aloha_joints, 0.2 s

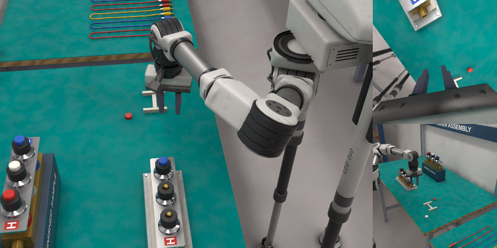R joints -60 109 71 135 64 89 33, 546 -68 122, 0 0 -100, 94 -35 0, 31. Torso joints 576. Base. Camera 747 893 959, -18 -72 -67, -97 25 0
[-1.053, 1.909, 1.246, 2.348, 1.109, 1.555, 0.583, 0.29, 0.576, 0.000, 0.000, 0.000]

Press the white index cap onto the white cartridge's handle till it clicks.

[-0.886, 1.885, 1.275, 2.369, 1.143, 1.541, 0.411, 0.43, 0.575, 0.000, 0.000, 0.000]
